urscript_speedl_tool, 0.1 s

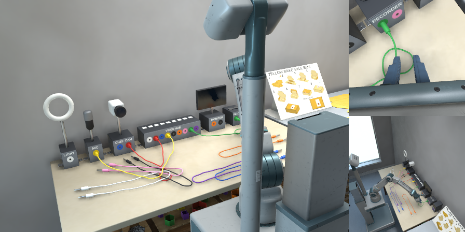R 366 594 1548, 3 86 51, 100 0 -6, 23. Base. Camera 703, -2 35 94, 100 6 0

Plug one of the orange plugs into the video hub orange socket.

speedl(in_tool([-0.113, 0.101, -0.073, -0.51, -0.02, 0.92]), a=5)
rq_move(203)
set_base([0.000, 0.000, 0.00])
